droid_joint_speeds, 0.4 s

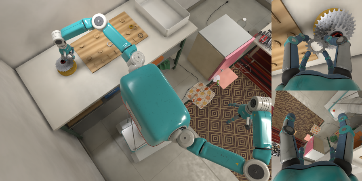R joints 113 84 -81 114 -60 98 145, 375 -304 282, 0 0 -100, 0 100 0, 126, tips 0 -73 123, 72 0 123, 0 72 123, -72 0 123. L joints 79 119 121 75 65 77 41, -304 642 124, 1 0 -100, -87 -50 0, 55, tips 0 34 123, 35 0 123, 0 -34 123, -34 0 123. Torso joints 385. Base. Camera -237 -268 1332, 17 33 -93, 87 -49 -1

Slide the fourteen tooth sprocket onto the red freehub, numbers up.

[-0.01, 0.00, 0.00, 0.00, 0.00, -0.01, 0.00, 0.00, 0.000, 0.000, 0.000, 0.000, 0.000, 0.000, 0.000, 0.000, 0.000, 0.000, 0.000, 0.000, 0.20, 0.50, 0.03, -0.61, -0.32, -0.04, 0.30, 0.68, 0.000, 0.000, 0.000, 0.000, 0.000, 0.000, 0.000, 0.000, 0.000, 0.000, 0.000, 0.000, 0.002, 0.000, 0.000, 0.000]
